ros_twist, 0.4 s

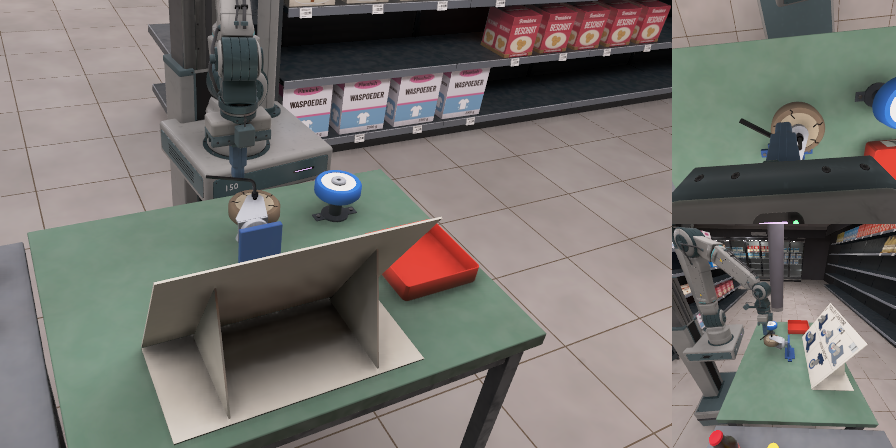R 383 -157 148, 0 1 -100, 11 99 1, 0. Base. Camera 1297 -613 773, -64 50 -58, 55 83 10

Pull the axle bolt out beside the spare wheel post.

twist: {linear: {x: 0.152, y: -0.013, z: -0.002}, angular: {x: 0.00, y: 0.00, z: 0.00}}
gripper: {position: 0.000}
cmd_vel: {linear: {x: 0.000, y: 0.000}, angular: {z: 0.000}}
